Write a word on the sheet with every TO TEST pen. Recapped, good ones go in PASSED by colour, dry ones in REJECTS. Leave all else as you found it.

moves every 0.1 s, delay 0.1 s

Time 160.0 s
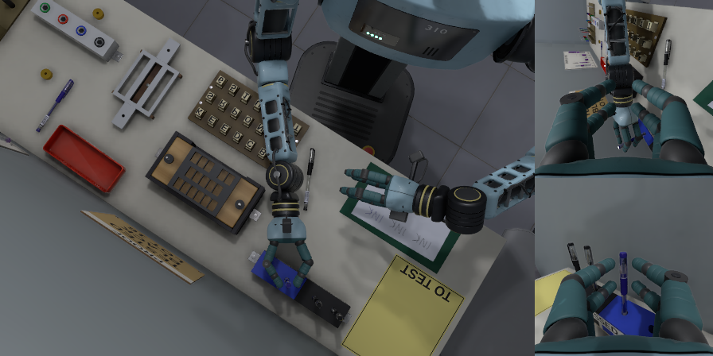C584 R506767224502498400400501498021t518481631i519518631m481519631r481481631e498766355 L539752273417548527547588489021t519519631i519482631m481481631r481519631e649749293

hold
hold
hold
R500499510
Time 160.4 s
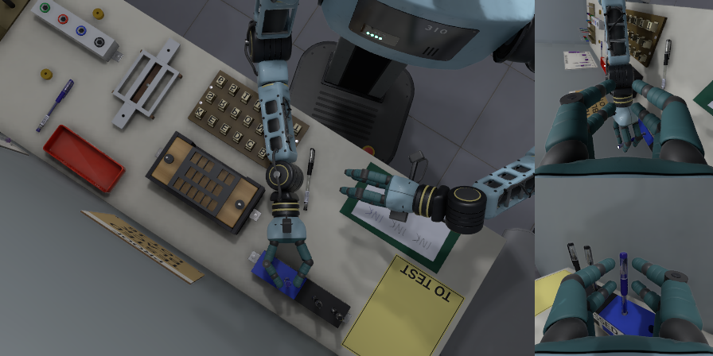C584 R506767224502498400400501498021t518481631i519518631m481519631r481481631e498766355 L539752273417548527547588489021t519519631i519482631m481481631r481519631e649749293

R500499520e501503518
R499500530e503503529
R498500535500500501500t500499500i500502500m500501500r500499500e502503533
R497500530501499506500
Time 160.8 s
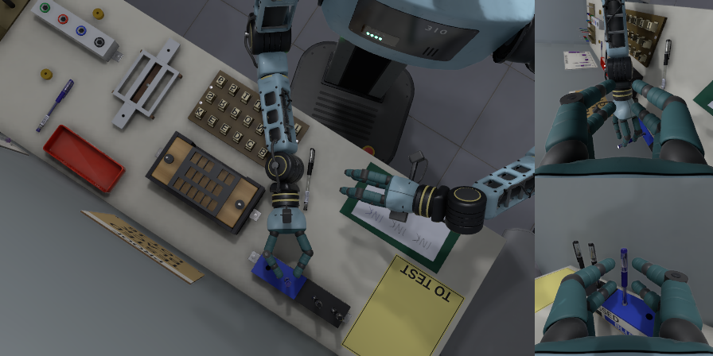C584 R506767230502498400400501498021t518481631i519518631m481519631r481481631e498766360 L539752273417548527547588489021t519519631i519482631m481481631r481519631e649749293

R494498522501498512500
R492496518503496521500r500499500
R491494518505495529500
R489493520507494536500
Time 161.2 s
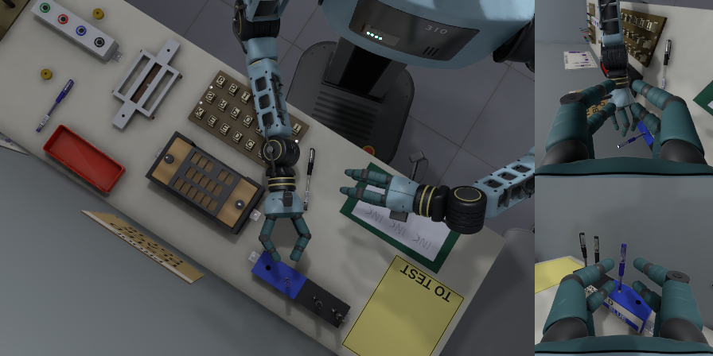C584 R505766239505502400402480494023t518480631i519520631m481520631r481480631e485764368 L539752273417548527547588489021t519519631i519482631m481481631r481519631e649749293

R488494522510493540500e414455492
R486495523512491542500e417444488
R483496523513489542500e426436486 L500500501t500501500i500499500m500499500r500501500
R481495523514486541500e437432488 L498503503499500496500
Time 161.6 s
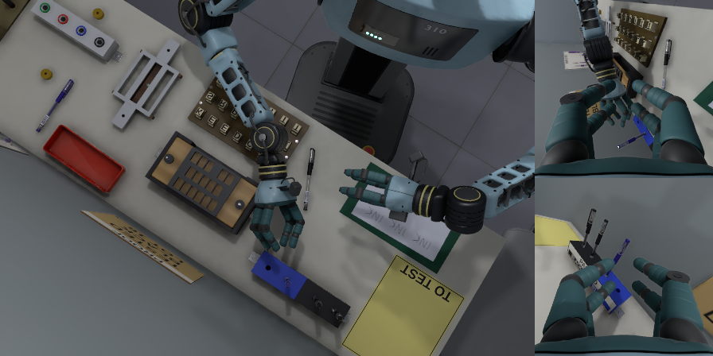C584 R502764245509516402418445484024t518480631i519520631m481520631r481480631e464753367 L539752273417548527547588489021t519519631i519482631m481481631r481519631e649749293

R479494523515483540500 L495506506498499491500
R478492524515480539500 L490512511497499483500
R478491526514477537500 L485518515496498476500
R479491526512475535500 L481523518494497470500
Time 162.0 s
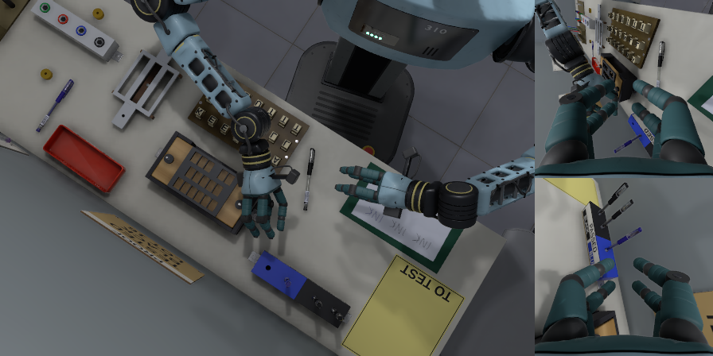C584 R495763252515538409456420460024t518480631i519520631m481520631r481480631e445731364 L537755275423558525557581488022t519519631i519481631m481480631r481520631e647749291

R481492526509472533500 L479524519493497467500
R484494525506469532500 L478525519492496466500
R487495523503467531500 L478526519491496466500
R490495522500465529500 L478526520491495465500
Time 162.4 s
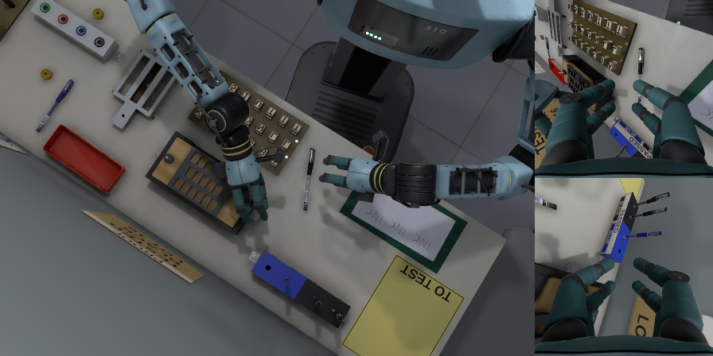C584 R489762261524555420504417444024t518480631i519520631m481520631r481480631e438713368 L530764281449584518583554485023t519520631i519481631m481480631r481520631e631748281

R493494522498463528500 L479526520491495466500
R497493523496462526500 L480527519490496468500e431483491
R500493525495461523500 L483528517491497472500e440478492
R503493527495459520500 L488529513493497479500e457479494
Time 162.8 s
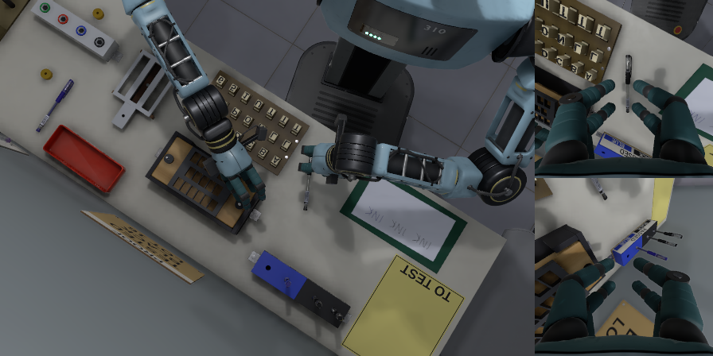C584 R486761269536564432551426456024t518480631i519520631m481520631r481480631e438705374 L524774287484598506597517485023t519520631i519481631m481480631r481520631e608744276

R504493527494458518500 L493530508495498487500e473487498
R503493527492457515500 L497529504498499493500
R501493526491456512500 L499526502
R499493525490457508500 L501517501
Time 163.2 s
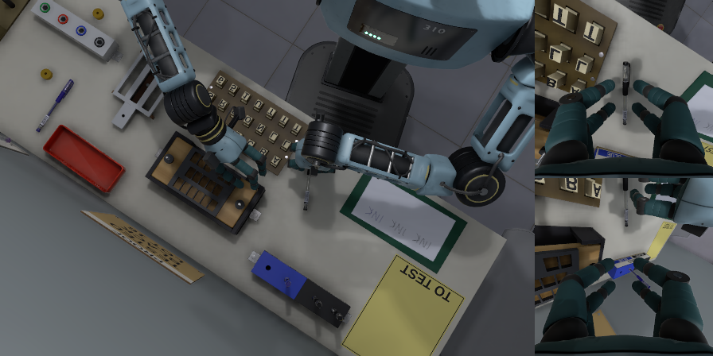C584 R487759280552570451579439497024t518480631i519520631m481520631r481480631e438702379 L521785290500600500599500487023t519520631i519481631m481480631r481520631e596740276

R497494523490460505500 L501508501
R497495520490465503500
R497496517490470502500
R498496514492476501500 L501500501
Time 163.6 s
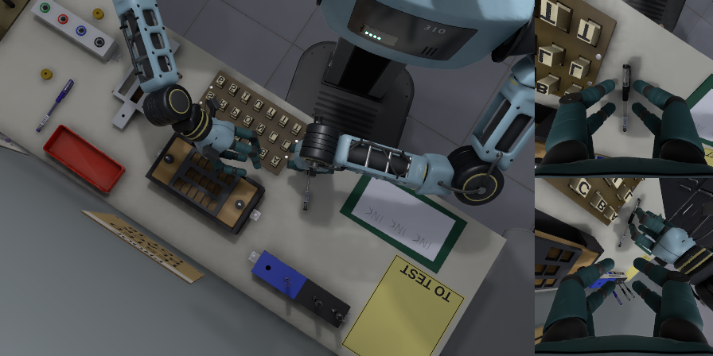C584 R486758287564569466576444532024t518480631i519520631m481520631r481480631e438701379 L521787290500600500599500487023t519520631i519481631m481480631r481520631e596740276

R498497511494482500500
R499498507497489500500
hold
R501499501499498500500
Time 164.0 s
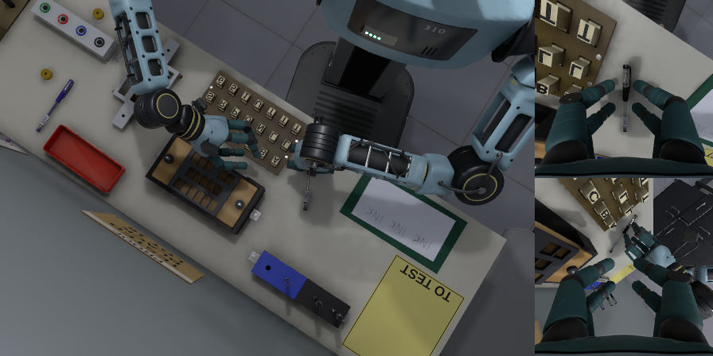C584 R485757291570567475568447550024t518480631i519520631m481520631r481480631e438702378 L521787290500600500599500487023t519520631i519481631m481480631r481520631e596740276

hold
hold
hold
L503505501
L504510501
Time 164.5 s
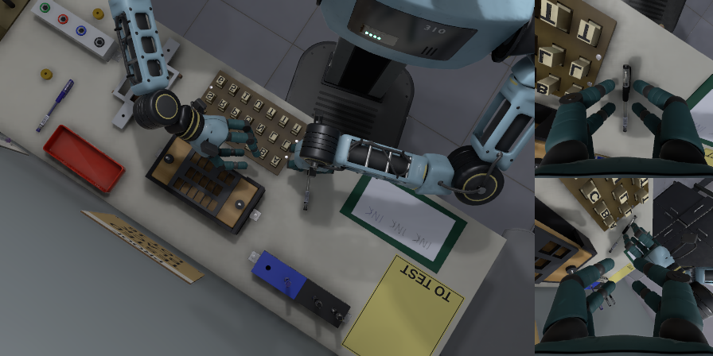C584 R485757291570567475568447551024t518480631i519520631m481520631r481480631e438702378 L521787290500600500599500487023t519520631i519481631m481480631r481520631e596740276

L504514501
L503515501
L502514500
L502513500
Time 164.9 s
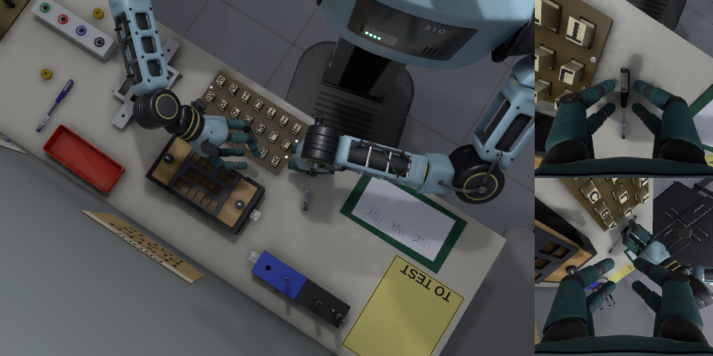C584 R485757291570567475568447551024t518480631i519520631m481520631r481480631e438702378 L522792290500600500599500487023t519520631i519481631m481480631r481520631e597742277

L502509500
hold
hold
L501501501t500495500i500505500m500504500r500495500
hold
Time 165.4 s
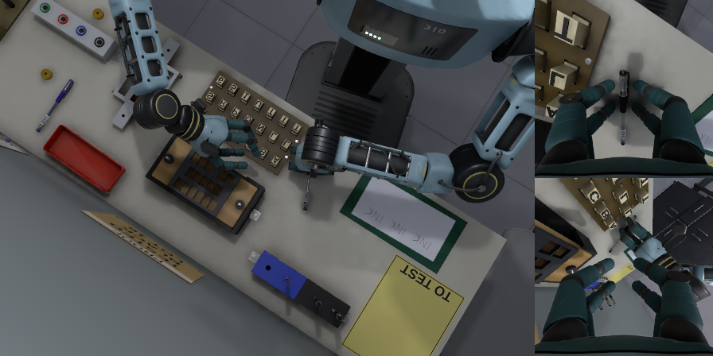C584 R485757291570567475568447551024t518480631i519520631m481520631r481480631e438702378 L522794290500600500599500487023t519520631i519481631m481480631r481519631e598742277

Lt500495500i500505500m500504500r500495500
Lt500495500i500506500m500504500r500494500
Lt500495500i500505500m500504500
Lt500495500i500506500m500504500r500494500
